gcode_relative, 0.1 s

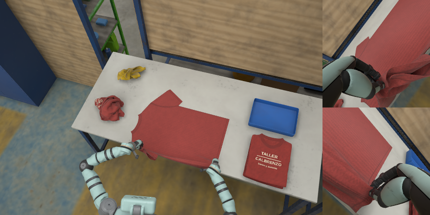R 626 -297 908, 0 -1 -100, 100 0 0, 0, tips 14 41 101, 19 48 106, 3 44 104. L 563 219 989, 0 0 -100, -98 18 0, 0, tips 17 -41 102, 19 -51 106, 5 -43 103. Base. Camera -67 -359 2877, 45 25 -86, 34 -93 -9

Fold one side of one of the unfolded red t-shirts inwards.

T1 G91 G1 X1.2 Y-0.5 Z0.9
T2 G91 G1 X6.4 Y0.2 Z2.7
